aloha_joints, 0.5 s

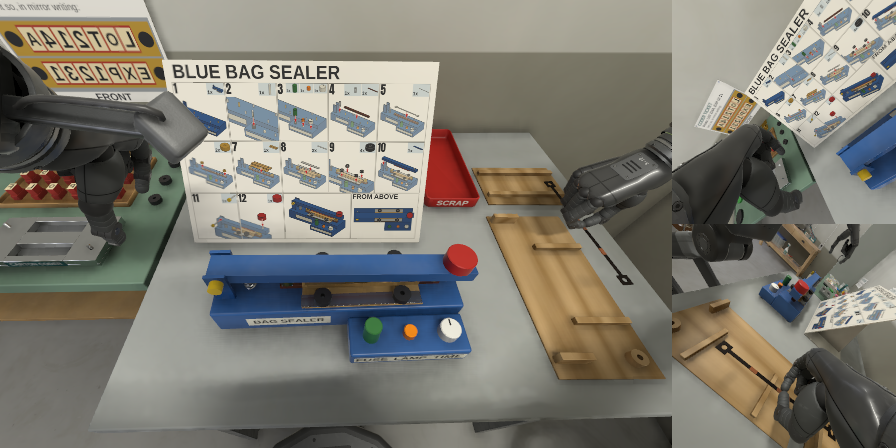R joints 124 72 -120 73 -44 89 83, 452 -452 60, 0 0 -100, -6 100 0, 0, tips 18 38 106, 19 52 108, 6 44 67, -10 41 60, -21 41 55. L joints 147 48 -99 133 91 -96 75, 385 191 222, 0 26 -96, -100 1 0, 37, tips 15 -11 124, 14 -82 125, 6 -44 74, -10 -40 66, -21 -39 59. Torso joints 171. Base. Head -4 40. Camera 163 -7 446, 64 -5 -77, -7 -100 1
[2.566, 0.839, -1.735, 2.320, 1.593, -1.670, 1.301, 0.38, 0.015, -0.011, 0.124, 0.014, -0.082, 0.125, 0.006, -0.044, 0.074, -0.010, -0.040, 0.066, -0.021, -0.039, 0.059, 2.169, 1.256, -2.100, 1.280, -0.772, 1.547, 1.454, 0.00, 0.018, 0.038, 0.106, 0.019, 0.052, 0.108, 0.006, 0.044, 0.067, -0.010, 0.041, 0.060, -0.021, 0.041, 0.055, 0.171, 0.000, 0.000, 0.000, -0.071, 0.699]

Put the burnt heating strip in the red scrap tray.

[2.577, 0.845, -1.727, 2.333, 1.605, -1.676, 1.309, 0.38, 0.015, -0.011, 0.124, 0.015, -0.082, 0.125, 0.006, -0.044, 0.074, -0.010, -0.040, 0.066, -0.021, -0.039, 0.059, 2.182, 1.274, -2.099, 1.303, -0.783, 1.549, 1.464, 0.00, 0.018, 0.040, 0.105, 0.020, 0.049, 0.106, 0.006, 0.044, 0.067, -0.010, 0.041, 0.060, -0.021, 0.040, 0.055, 0.171, 0.041, -0.005, 0.015, -0.070, 0.699]
